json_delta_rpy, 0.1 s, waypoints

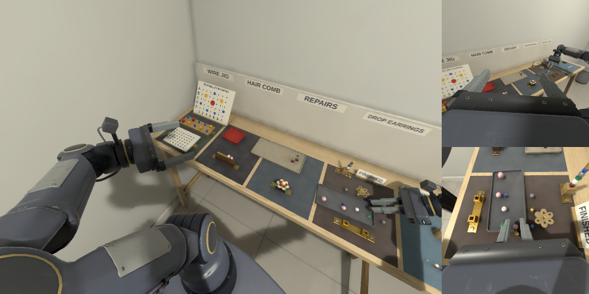R 623 -148 35, -24 66 -71, 94 34 0, 19. L 185 367 320, 95 -30 -11, -31 -94 -12, 110. Base. Camera 28 57 645, 48 49 -73, 71 -70 0

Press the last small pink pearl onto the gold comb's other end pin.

{"right": {"position": {"x": -1.5, "y": 1.9, "z": -13.9}, "rotation": {"roll": 0.1, "pitch": 0.0, "yaw": 0.0}}, "left": {"position": {"x": 0.1, "y": 0.0, "z": 0.0}, "rotation": {"roll": 0.0, "pitch": -0.1, "yaw": 0.0}}, "base": {"forward": 0.6, "left": 0.0, "turn_left": 0.0}}
